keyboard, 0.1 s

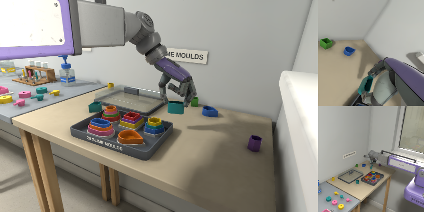R 60 200 544, 1 100 0, 99 -1 -16, 45, tips 15 16 122, 24 76 123, 7 77 123, -8 28 67, -17 31 59. Base. Camera 293, 1 37 93, 100 -3 0

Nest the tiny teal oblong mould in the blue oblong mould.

> a28 s7 e2 x15
